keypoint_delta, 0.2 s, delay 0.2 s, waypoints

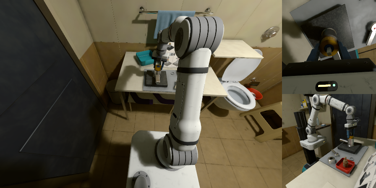R 139 479 625, 0 100 0, 93 1 -36, 49. Base. Camera 622, 0 80 60, 100 0 0

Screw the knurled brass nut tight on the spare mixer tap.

R500500500547501531452501468 B500500500
